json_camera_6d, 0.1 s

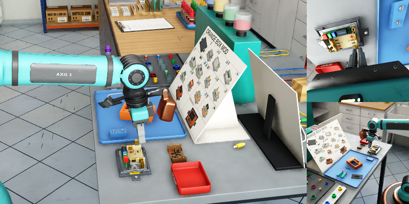R -36 110 1328, 10 88 47, -19 -44 88, 6. Camera 756, 1 -89 -45
{"arm": {"position": [-0.036, 0.110, 1.328], "rotation": [-0.978, 0.171, -0.121, -0.186, -0.445, 0.876], "gripper": 0.006}}

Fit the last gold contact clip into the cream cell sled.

{"arm": {"position": [-0.036, 0.113, 1.330], "rotation": [-0.978, 0.171, -0.121, -0.186, -0.445, 0.876], "gripper": 0.000}}
